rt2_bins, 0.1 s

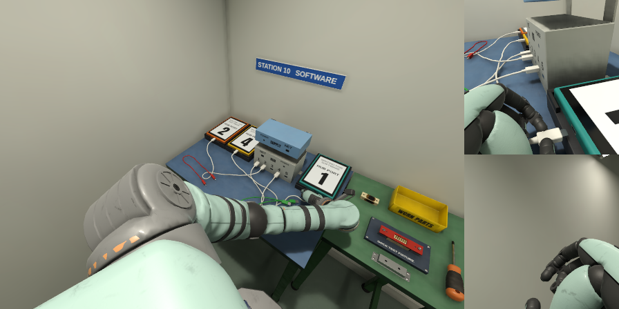R 474 -218 258, 77 34 -54, 61 -63 48, 14, tips 14 21 91, 14 58 91, 5 36 63. L 549 262 28, 59 25 -76, 38 -93 -1, 2, tips 14 -28 91, 16 -48 93, 6 -37 53. Base. Head 55 42. Camera 63 68 671, 40 62 -68, 82 -57 -4

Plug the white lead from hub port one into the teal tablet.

0 128 128 128 128 128 128 212 128 128 128 128 128 128 128 128 128 130 129 129 128 128 128 255 128 128 128 128 128 128 128 128 128 128 128 128 128 128
